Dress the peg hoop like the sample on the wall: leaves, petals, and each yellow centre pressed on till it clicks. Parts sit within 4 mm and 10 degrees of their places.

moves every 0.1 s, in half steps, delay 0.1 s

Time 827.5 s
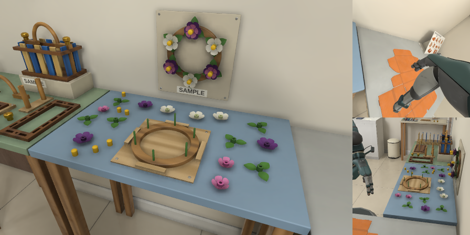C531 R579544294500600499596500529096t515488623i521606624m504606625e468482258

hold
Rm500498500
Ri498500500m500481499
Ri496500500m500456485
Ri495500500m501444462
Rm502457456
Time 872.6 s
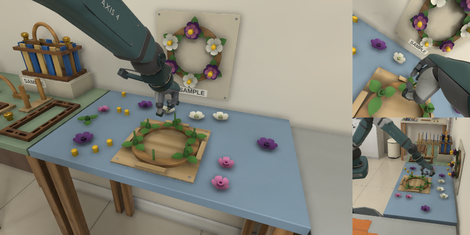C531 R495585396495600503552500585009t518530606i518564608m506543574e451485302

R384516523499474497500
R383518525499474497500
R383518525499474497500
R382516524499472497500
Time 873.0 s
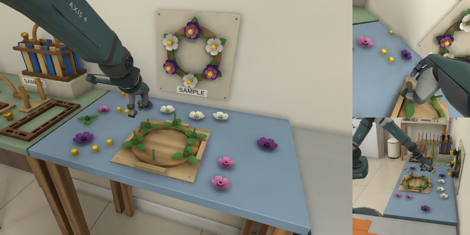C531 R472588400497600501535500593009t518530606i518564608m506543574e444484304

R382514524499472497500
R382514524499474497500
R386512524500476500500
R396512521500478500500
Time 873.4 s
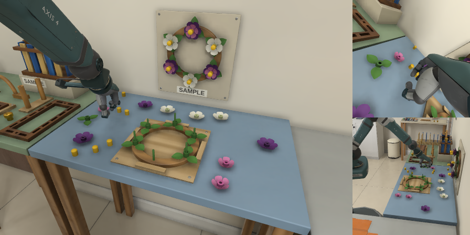C531 R448592405499600500516500599009t518530606i518564608m506543574e437485307

R420508516500482500500
R443504511500488500500
R470502505
hold
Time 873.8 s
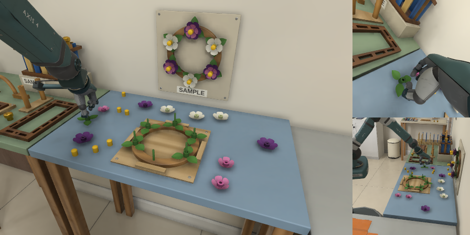C531 R431593409500600500503500600009t518530606i518564608m506543574e431487310

hold
hold
R498512499
R501522498
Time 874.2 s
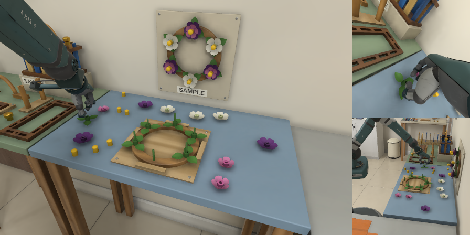C531 R430594409500600500503500600009t518530606i518564608m506543574e431487310

R501528498
R500522500
R500514500
hold
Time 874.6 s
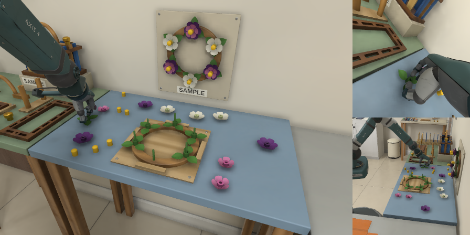C531 R430599408500600500503500600009t518530606i518564608m506543574e431488313

hold
Rt500505500i500495500
hold
Ri500495500
Rt500498500i500499500
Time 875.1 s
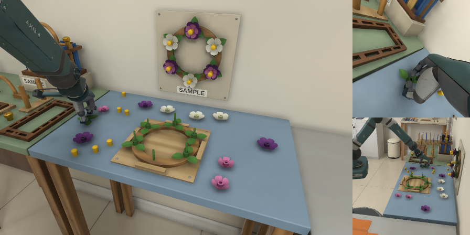C531 R430599409500600500503500600004t518533606i518561608m506543574e431489313

Rt500500499i500498498m500500499
Rm500500497
Rt500503499i500497499
Rm500500497
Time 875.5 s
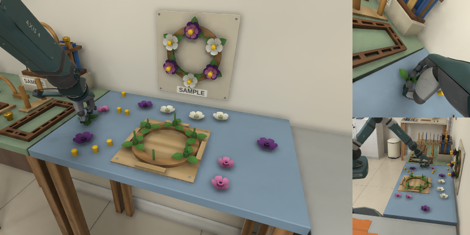C531 R430599409500600500503500600005t518532606i518560607m506543573e431489313

Rm500500497
Rt500503499m500500497
Ri500497499m500500497
R501498498
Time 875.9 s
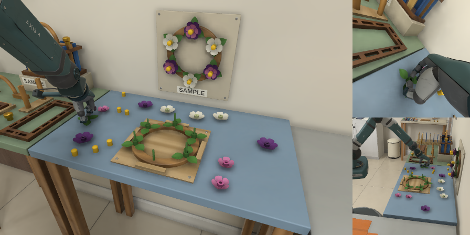C531 R430599409500600500503500600004t518533606i518560608m506543569e431489313

R508490492500502500500
R520478484500504500500
R541464465500508500500
R559456447500512500500
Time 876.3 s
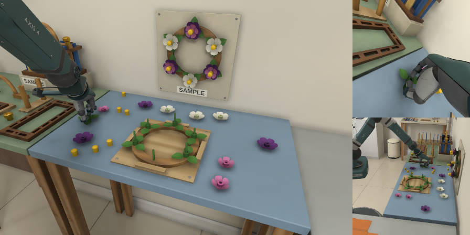C531 R432597407500600500504500600003t518533606i518560608m507543567e432487311

R572454437500516500500
R577458435500518500500
R580462432498518499500
R582466428498520499500
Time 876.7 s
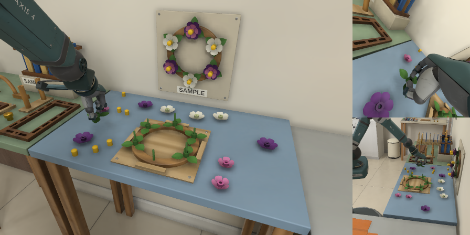C531 R445588395500600501515499599003t518533606i518560608m507543567e435480298

R584472429498522499500
R585478427498522499500
R585484425498524499500
R587488426498524499500
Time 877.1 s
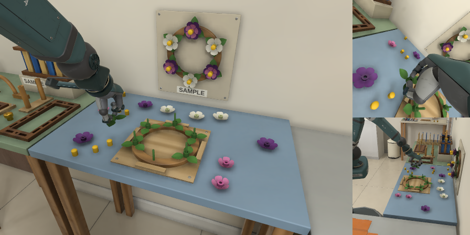C531 R461582380500600500530500596003t518533606i518560608m507543567e436475285

R587496426498526499500
R587504426498526499500
R585510427500526500500
R577514435498524499500
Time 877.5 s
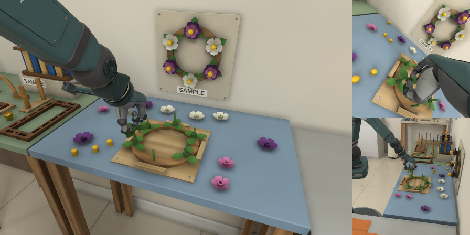C531 R478580365499600500547500589003t518533606i518560608m507543567e437473276

R562514450499518497500
R542510466499512497500
R523506481
R510502491
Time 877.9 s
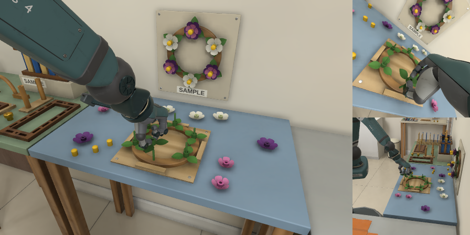C531 R490583355500600500558500582003t518533606i518560608m507543567e438473274

hold
hold
hold
hold
R496506500
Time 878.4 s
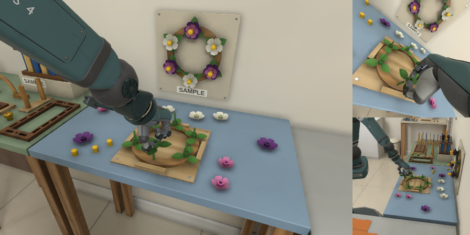C531 R491583354500600500558500581003t518533606i518560608m507543567e438473274

R488514502500498500500
R490518502
R496520500
R498528499
